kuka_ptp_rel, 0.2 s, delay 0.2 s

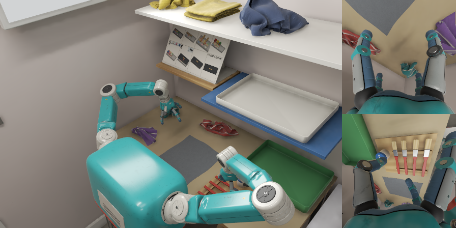R joints 141 88 -120 144 -81 60 128, 353 -248 171, 31 10 -95, -60 79 -11, 59, tips 0 -41 123, 96 0 108, 0 31 124, -96 0 108. L joints 92 76 -65 111 -86 89 -126, 487 289 190, 26 1 -97, -97 4 -26, 126, tips 0 73 123, 73 0 123, 0 -73 123, -73 0 123. Torso joints 305. Base. Camera -340 -722 1153, 51 62 -59, 73 -68 -8

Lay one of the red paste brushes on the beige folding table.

R: PTP_REL {A1 4.18, A2 -4.62, A3 -7.13, A4 0.35, A5 0.61, A6 -5.04, A7 -5.05}
R: GRIP(31.4)
R: SET_thumb({thumb_x 0.0, thumb_y 4.1, thumb_z 0.1})
R: SET_middle({middle_x 0.0, middle_y -3.2, middle_z -0.9})
L: PTP_REL {A1 -0.75, A2 0.17, A3 -0.41, A4 -1.60, A5 0.93, A6 0.33, A7 -1.48}
